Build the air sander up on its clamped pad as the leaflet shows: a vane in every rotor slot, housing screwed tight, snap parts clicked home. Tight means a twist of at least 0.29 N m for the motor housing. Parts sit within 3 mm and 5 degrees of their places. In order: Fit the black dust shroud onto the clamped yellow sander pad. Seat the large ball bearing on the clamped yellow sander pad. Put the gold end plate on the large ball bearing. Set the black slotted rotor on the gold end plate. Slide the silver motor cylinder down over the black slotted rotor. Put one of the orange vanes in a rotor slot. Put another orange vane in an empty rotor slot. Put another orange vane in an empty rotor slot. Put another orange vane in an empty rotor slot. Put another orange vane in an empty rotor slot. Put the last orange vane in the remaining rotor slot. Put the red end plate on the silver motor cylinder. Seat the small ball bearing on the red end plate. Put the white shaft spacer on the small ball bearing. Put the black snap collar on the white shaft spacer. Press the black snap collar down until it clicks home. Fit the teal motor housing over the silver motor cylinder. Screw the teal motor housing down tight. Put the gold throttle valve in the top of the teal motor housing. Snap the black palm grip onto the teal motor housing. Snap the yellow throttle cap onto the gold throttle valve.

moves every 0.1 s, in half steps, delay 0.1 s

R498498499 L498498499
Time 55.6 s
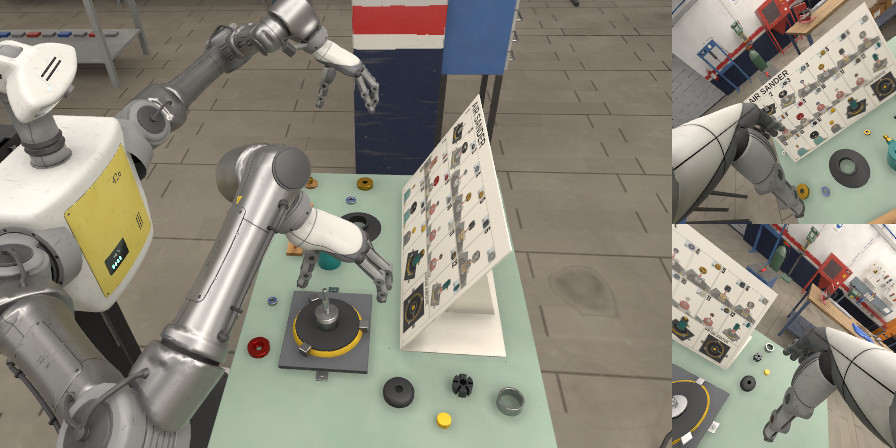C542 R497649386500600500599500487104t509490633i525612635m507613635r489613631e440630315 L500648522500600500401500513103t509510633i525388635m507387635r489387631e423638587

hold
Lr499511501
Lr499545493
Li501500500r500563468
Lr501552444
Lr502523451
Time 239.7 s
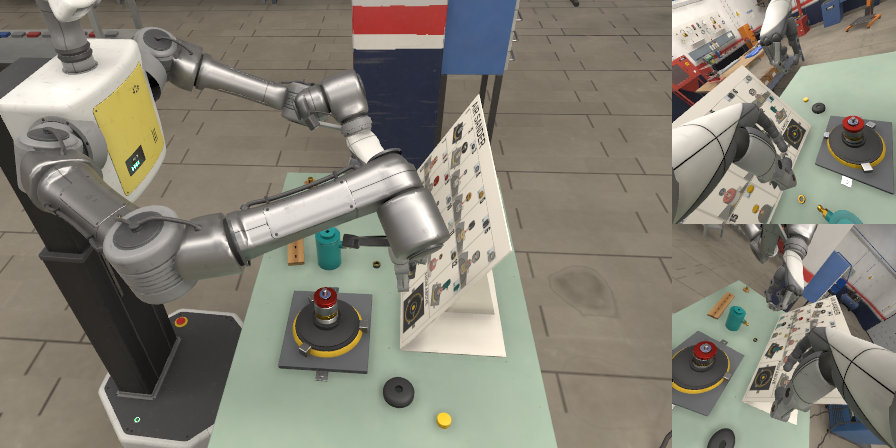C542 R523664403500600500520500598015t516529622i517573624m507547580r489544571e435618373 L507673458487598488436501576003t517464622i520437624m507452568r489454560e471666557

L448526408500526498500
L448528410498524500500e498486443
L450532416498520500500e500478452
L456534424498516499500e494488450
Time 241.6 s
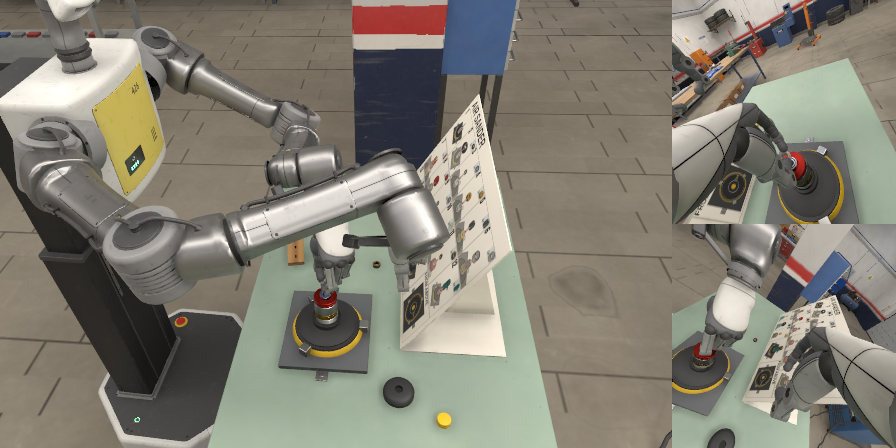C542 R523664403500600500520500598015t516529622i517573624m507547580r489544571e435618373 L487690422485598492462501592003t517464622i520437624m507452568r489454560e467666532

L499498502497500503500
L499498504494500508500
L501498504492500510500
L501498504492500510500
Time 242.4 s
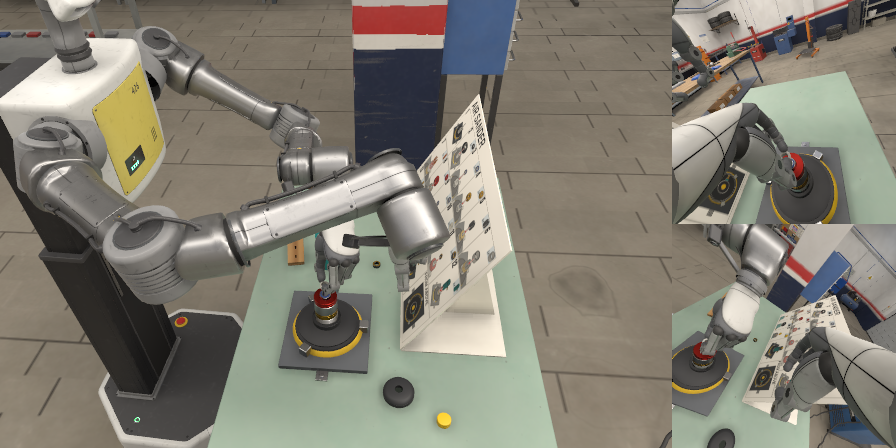C542 R523664403500600500520500598015t516529622i517573624m507547580r489544571e435618373 L487691422474596485461504592003t517464622i520437624m507452568r489454560e466669534

L499514502
L497516503498500500500
L497516503
L499514502
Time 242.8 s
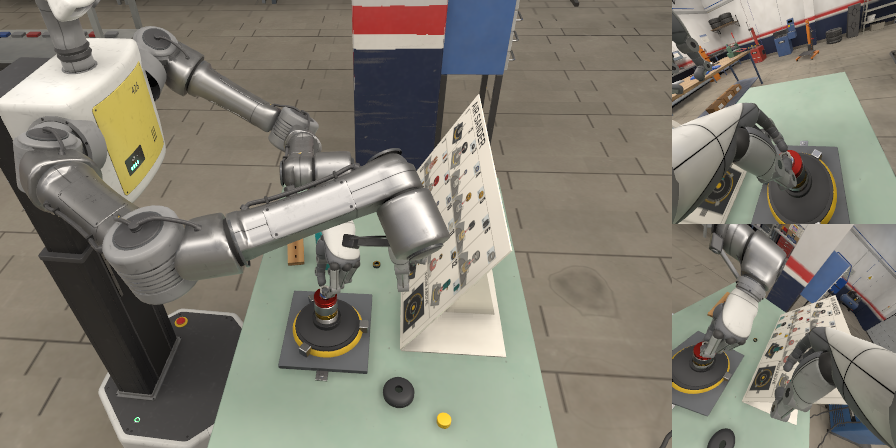C542 R523664403500600500520500598015t516529622i517573624m507547580r489544571e435618373 L487694422473595484461505592003t517464622i520437624m507452568r489454560e465671535

L499508502
hold
hold
Lt503490497
Lt502493498i500507497
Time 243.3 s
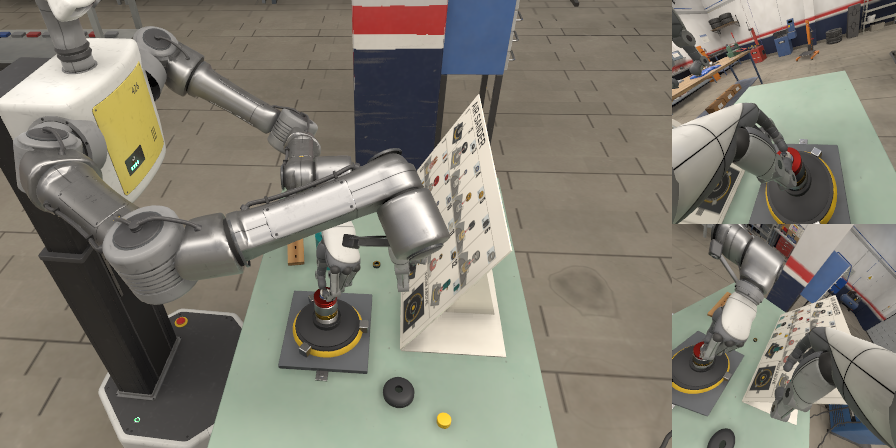C542 R523664403500600500520500598015t516529622i517573624m507547580r489544571e435618373 L487696422473595483461505592003t517464622i520437624m507452568r489454560e465673535

Lt501498499i500502499
L499500502t500501500i501500500
L499498502i501499500
Lt500501500i500498500
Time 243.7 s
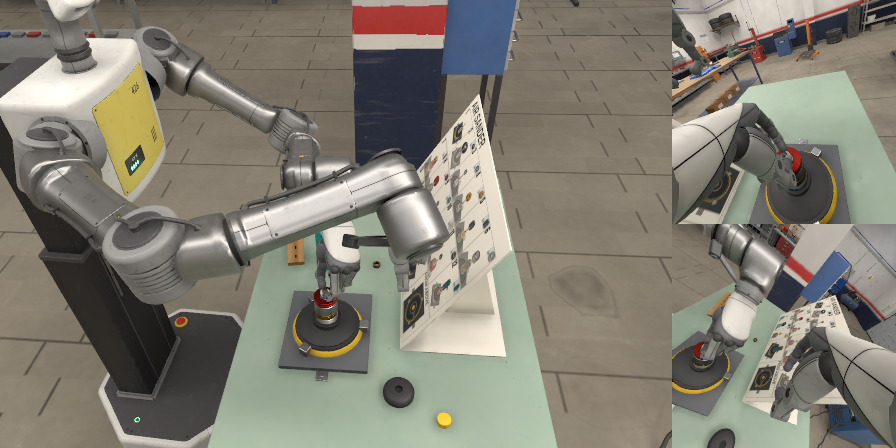C542 R523664403500600500520500598015t516529622i517573624m507547580r489544571e435618373 L487696422473595483461505592003t517464622i519437624m507452568r489454560e465673535

Lt500504500i499495500m500501503r500501503
L497492503t499507500i498492500m500501507r500501506
L499478502m500502508r500501507
L500464506m500500507r500501506
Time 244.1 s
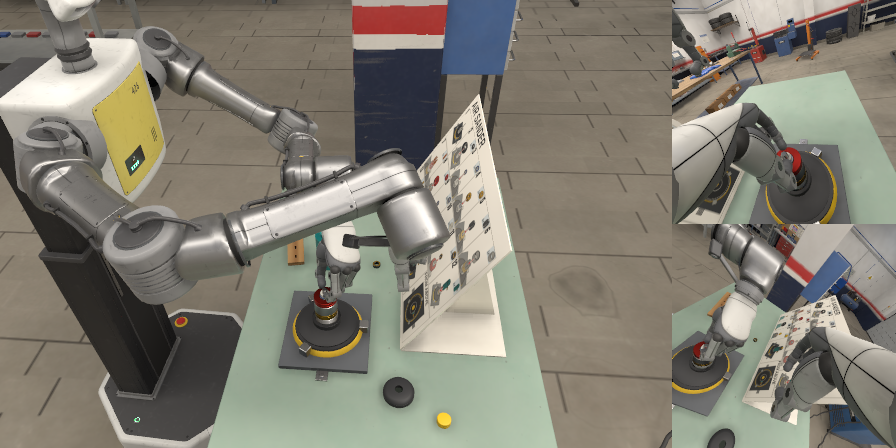C542 R523664403500600500520500598015t516529622i517573624m507547580r489544571e435618373 L487696422473595484461505592007t517466622i519433624m507452570r489454562e465672535

L506450517m500500505r500501505
L515442533501500498500r500501504
L526446555503500497500m500500502e531456540
L537450575503500495500e531456556
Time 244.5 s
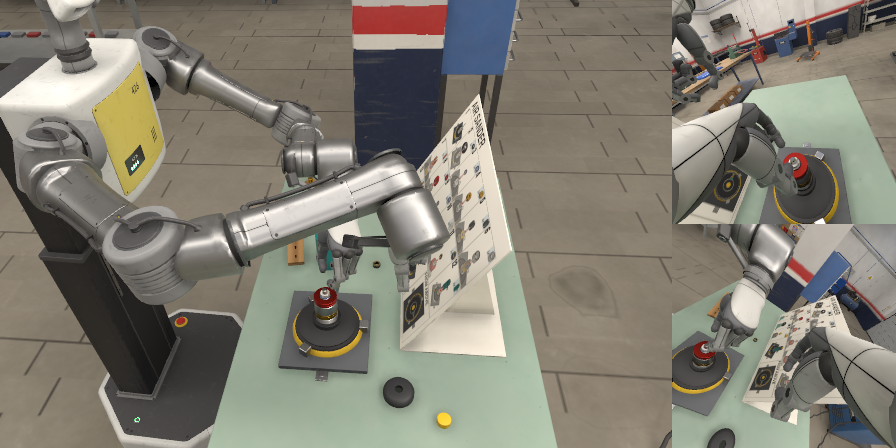C542 R523664403500600500520500598015t516529622i517573624m507547580r489544571e435618373 L488688424473595484461505592014t516471622i518428624m507453579r489456570e468668537

L544458586505500495500
L545466590504500493500
L546474592506500492500
R497500505 L548478591506498492500
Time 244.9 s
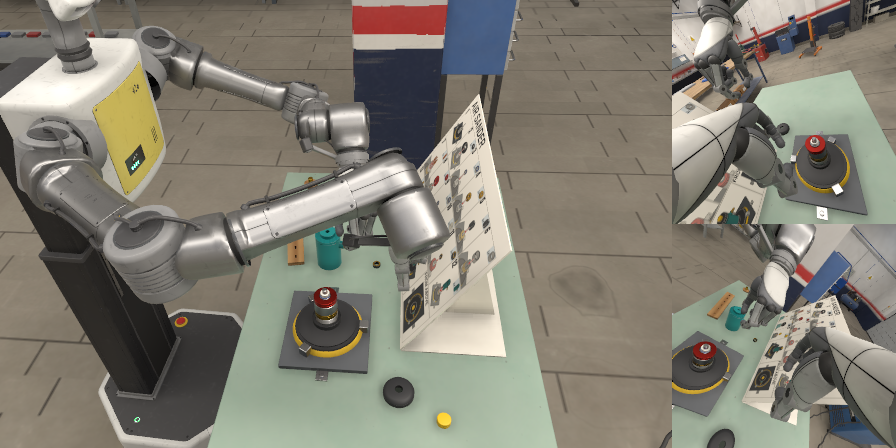C542 R523664404500600500520500598015t516529622i517573624m507547580r489544571e435618373 L499677442478597486461504592014t516471622i518428624m507453580r489456571e473661551

R497506519 L548480591506498492500
R495516538 L548482591506500492500
R492528560 L548482593506500490500
R492540576 L548480593506498490500
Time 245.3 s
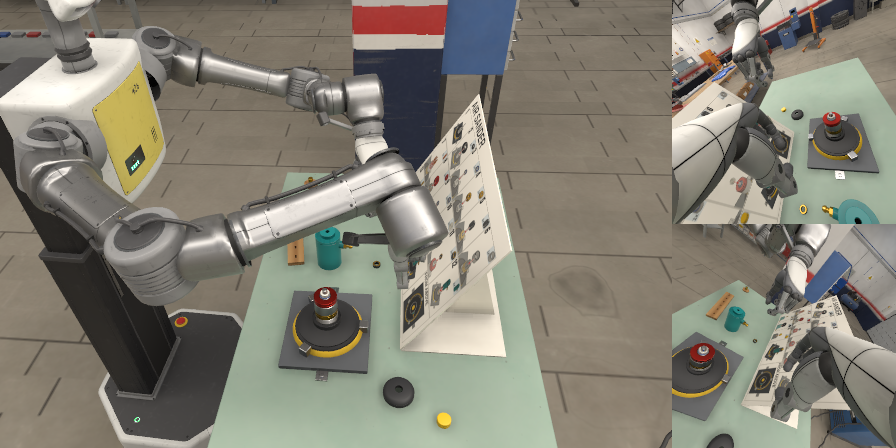C542 R523666407500600500520500598015t516529622i517573624m507547580r489544571e435619373 L510673461485598490460503592014t516471622i518428624m507453580r489456571e474657565

R491546589e516522515 L548480591508498490500
R491548597e521524519 L548482591508498492500
R491548597500494502500e529524532 L548482591506498492500
R491550597501488504500 L548482591506498492500
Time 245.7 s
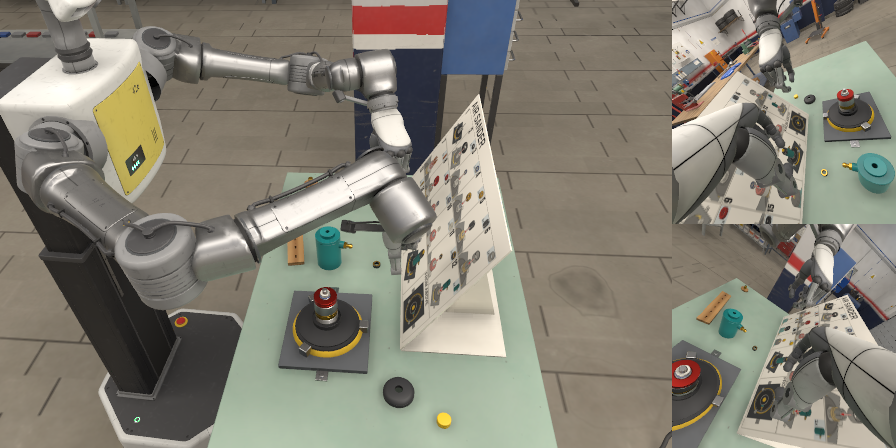C542 R522674422500600500520500598015t516529622i517573624m507547580r489544571e437624375 L519670479491599494459502591014t516471622i518428624m507453580r489456571e474653577

R494552598501482506500 L548482593506498492500
R493552597502476510500 L545482590504500493500
R492556593503472512500 L540484579505500495500
R494560590503472512500e552538592 L533486566503498495500
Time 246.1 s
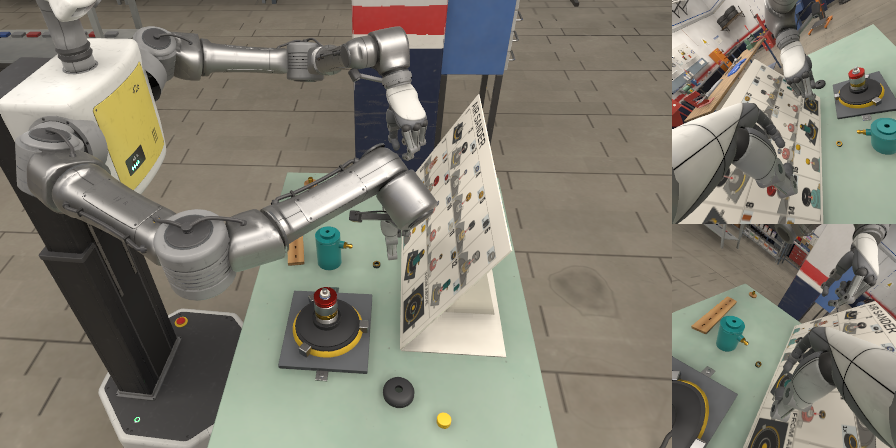C542 R521687446494600500507500600015t516529622i517573624m507547580r489544571e445630386 L532666501498600498458501591014t516471622i518428624m507453580r489456571e472649588

R494566584501472510500 L524490547
R494570576500474508500 L515492533501500498500
R494574559500480508500 L506494515
R494568541500486506500 L499496502502500500500
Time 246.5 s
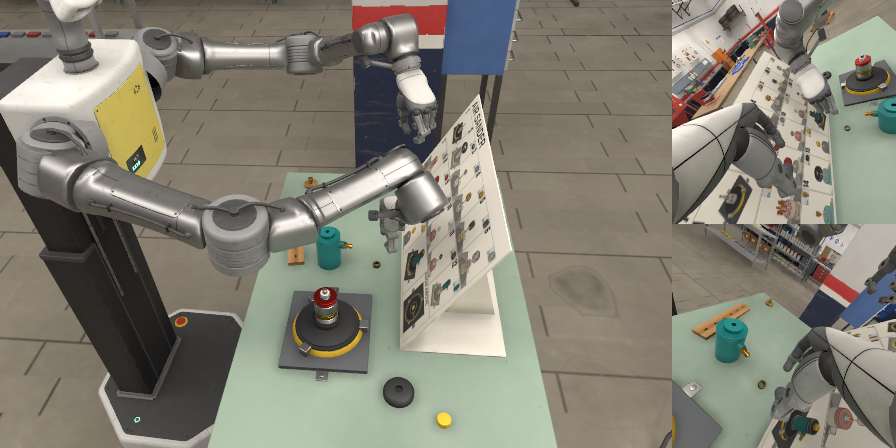C542 R520702464486599499486499599015t516529622i517573624m507547580r489544571e455639405 L538664512500600499458501591014t516471622i518428624m507453580r489456571e471646592

R495552520499492502500
R495536505
R496516499500498498500
hold
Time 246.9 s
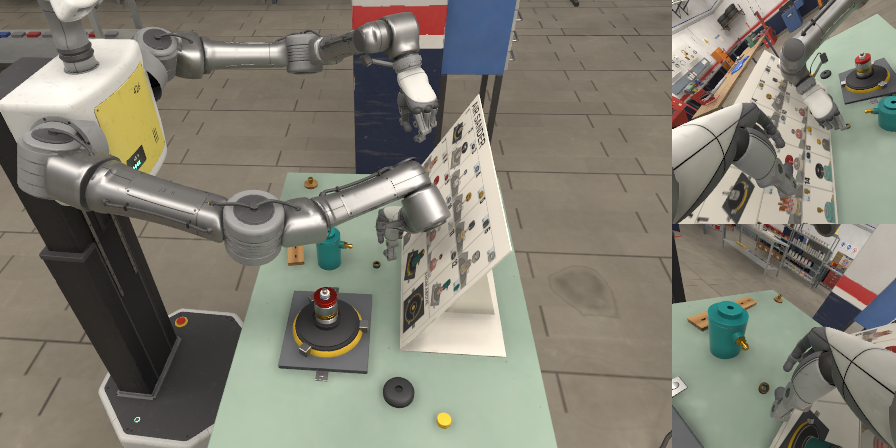C542 R520714470482598498479498598015t516529622i517573624m507547580r489544571e458647416 L539664513500600500458500591014t516471622i518428624m507453580r489456571e471646592

hold
hold
hold
L497498497
L497498495
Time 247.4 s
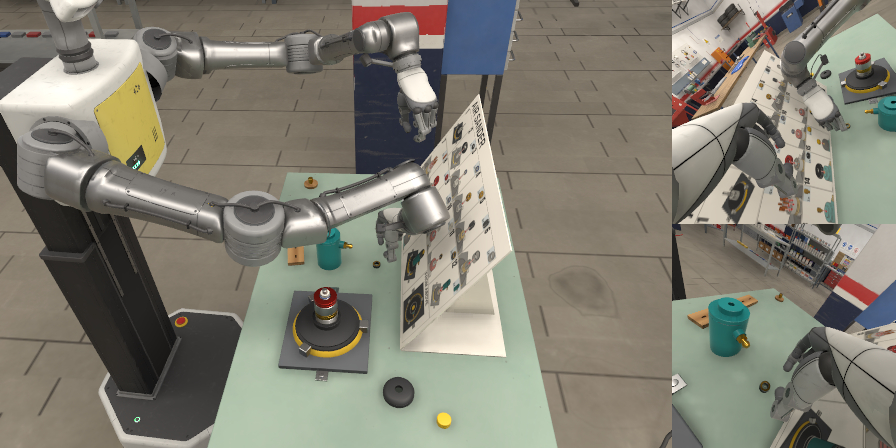C542 R520715470483599498479499598015t516529622i517573624m507547580r489544571e458647416 L539664513500600500458500591014t516471622i518428624m507453580r489456571e471646592

hold
hold
hold
R487516497
R480534495e496516501
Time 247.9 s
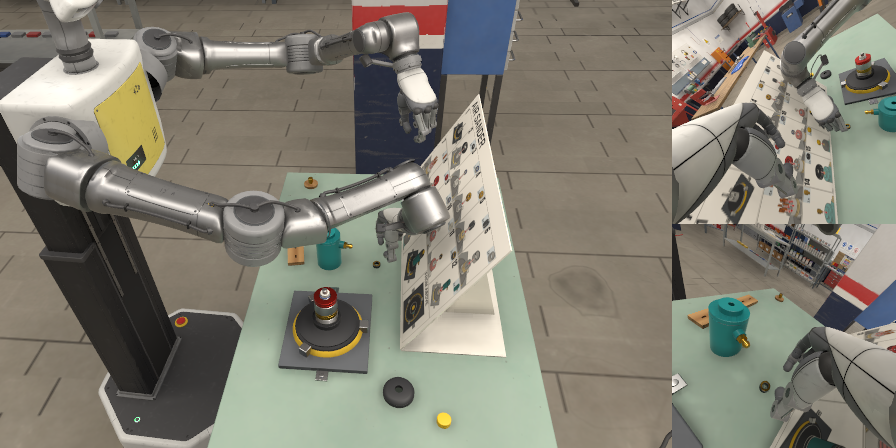C542 R520715470483599498479499598015t516529622i517573624m507547580r489544571e458647416 L539664512500600500458500591014t516471622i518428624m507453580r489456571e471646592

R478540493
R483536496500502500500
R487532497
R491522498500500500500
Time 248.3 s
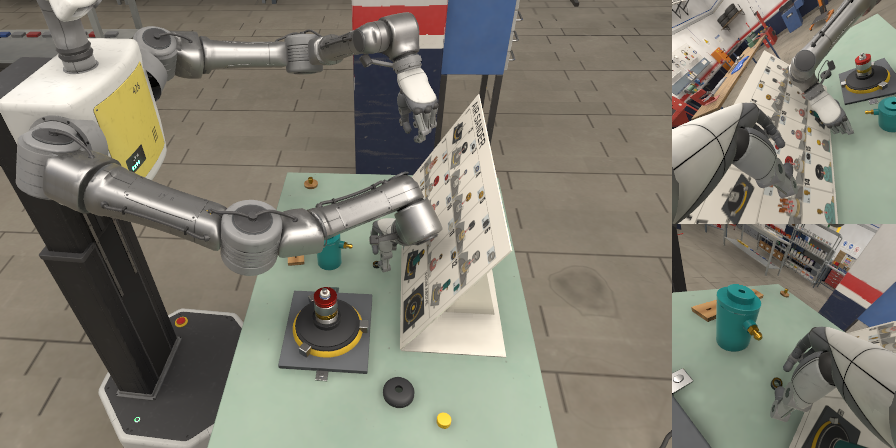C542 R516723469483598498479499598015t516529622i517573624m507547580r489544571e456651414 L539664512500600500458500591014t516471622i518428624m507453580r489456571e471646592

R494514500
R496508499
R496504499
hold
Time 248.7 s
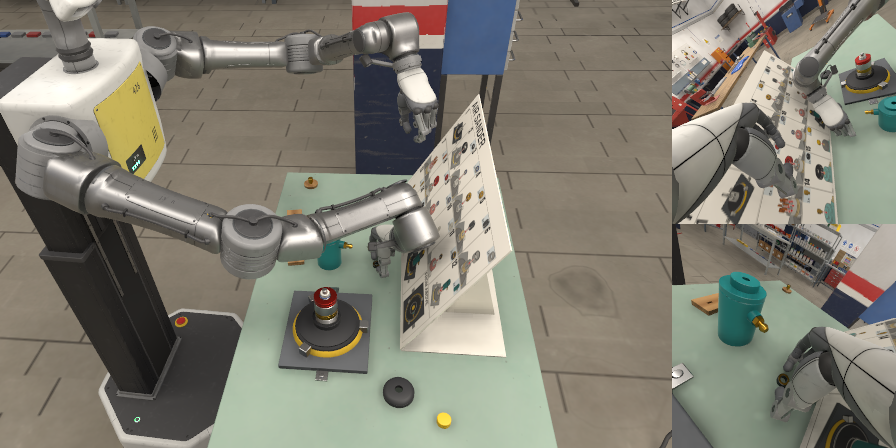C542 R516727469483598498479499598015t516529622i518573623m507547580r489544571e456653415 L538664512500600500458500591014t516471622i518428624m507453580r489456571e471646592

hold
R496500499
R496496499t500501501i500499501
Rt501504500i501495500
Rt501505500
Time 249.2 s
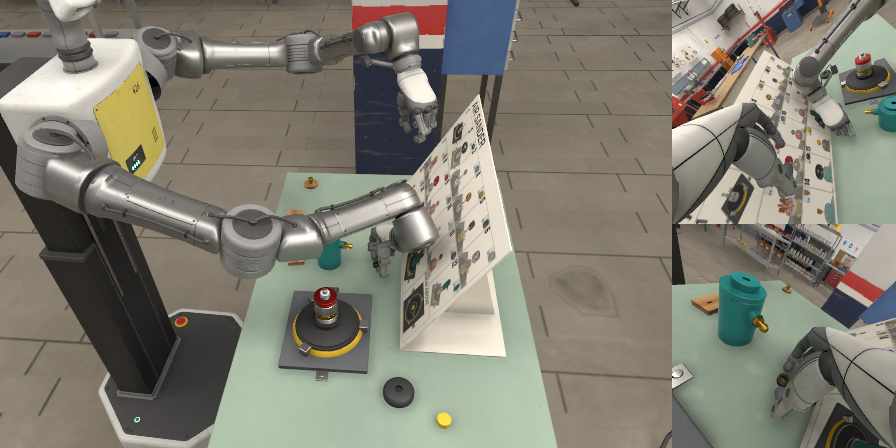C542 R516727469483598498479499598015t516529622i518573624m507547580r489544571e456653415 L539664512500600500458500591014t516471622i518428624m507453580r489456571e471646592

Rt501505500i501495500
Rt501504500i500495500
Rt501505500i500495500
Rt501505500i500498500
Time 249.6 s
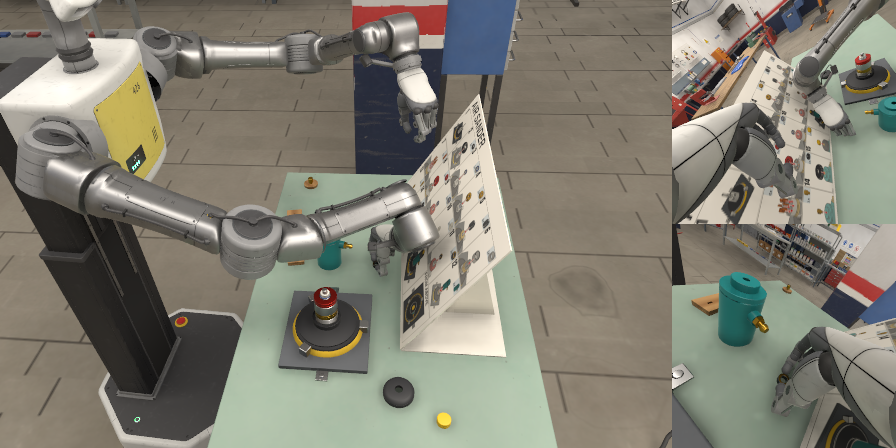C542 R516727469483598498479499598006t517534622i519567624m507547580r489544571e456653414 L539664512500600500458500591014t516471622i518428624m507453580r489456571e471646592

Rt500503499i500497498m500500499
Rt500506497i501492496m500500497r500500497
Rt501509496i502489494m500500496
Rt501509497i502490496r500500497
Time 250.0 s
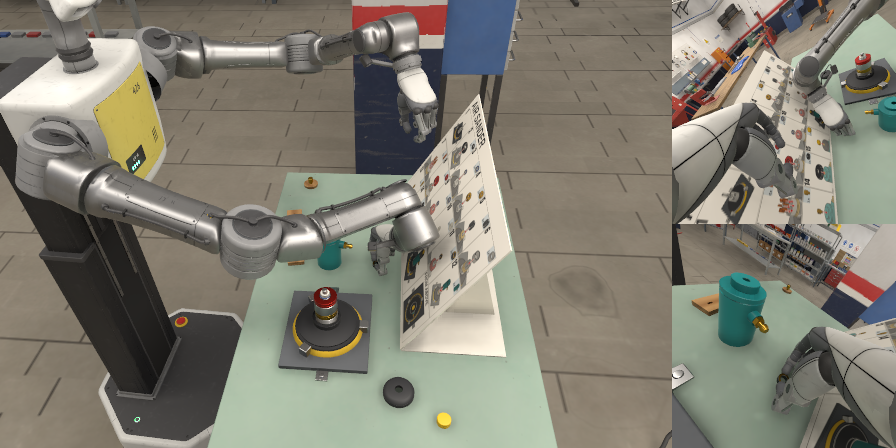C542 R516727469483598498479499598004t517536622i518566624m507547580r489544571e456653415 L539664512500600500458500591014t516471622i518428624m507453580r489456571e471646592

Rt501510497m500500497r500500497
Rt500510497m500500497r500500497
Rt501510497m500500497r500500497
Rt501510497m500500497r500501497
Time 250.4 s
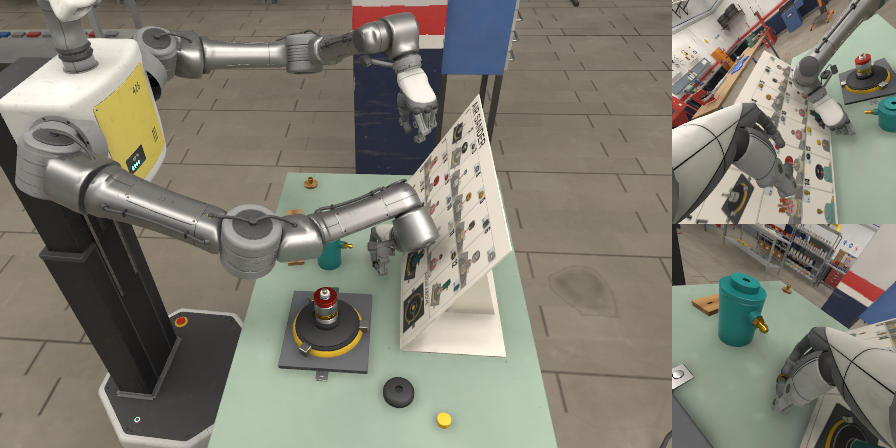C542 R516726469483598498479499598003t517536622i519564623m507547575r489544566e456653414 L539664512500600500458500591014t516471622i518428624m507453580r489456571e471646592

R498498499t501510497m500500497r500501497
R498494499t501510497m500500497r500501497
R496488499t501510497m500500497r500501498
R496482499t501510496m500501498r500501498
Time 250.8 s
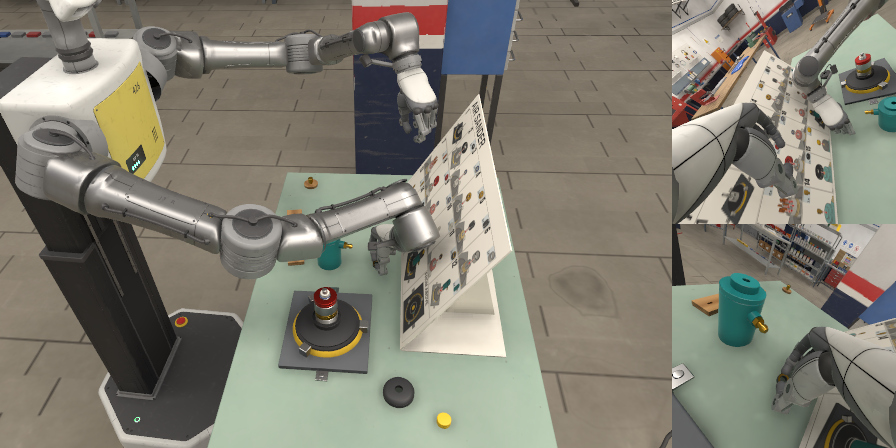C542 R516726469483598498479499598003t517537622i519564623m507547571r489545562e456653415 L539664512500600500458500591014t516471622i518428624m507453580r489456571e471646592

R496478499t501511496i501492497m500501498r500502499
R495466497t501511495m500501499
R495454495500498500500t501512495m500501499
R491440488500494500500t501512495e503466489
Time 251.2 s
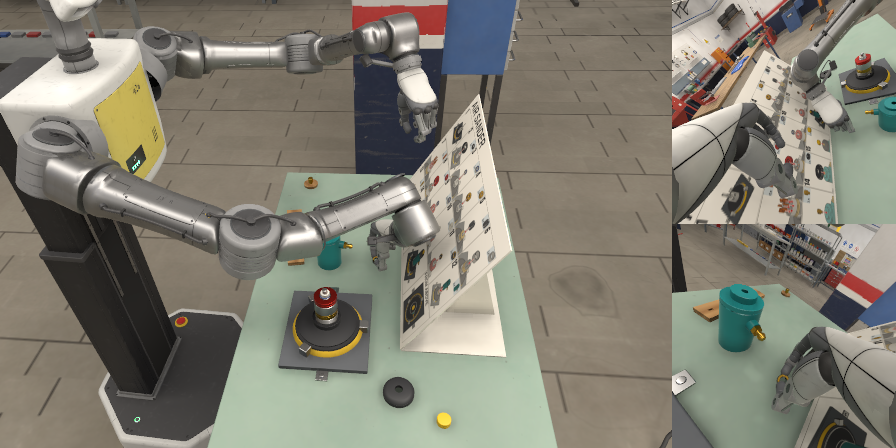C542 R515722469483598497479499598003t517537622i519563622m507548568r489547560e456651412 L539664512500600500458500591014t516471622i518428624m507453580r489456571e471646592

R484430477500490500500t501512495e501460479
R474422463500484500500t501512495e499460471
R466424447500478502500t501512495e488462462
R459430434500476502500t501512495e487468458
